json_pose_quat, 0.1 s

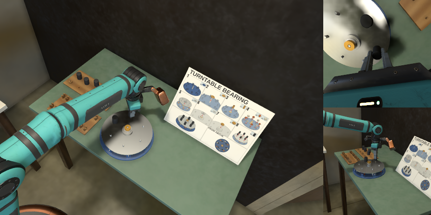R 760 5 893, 0 0 -100, 57 82 0, 24. Camera 246 -393 1847, 53 26 -81, 60 -79 14
{"arm": {"position": [0.760, 0.005, 0.893], "rotation": [0.001, 0.298, 0.955, 0.000], "gripper": 0.024}}

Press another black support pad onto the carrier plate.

{"arm": {"position": [0.760, 0.004, 0.892], "gripper": 0.001}}
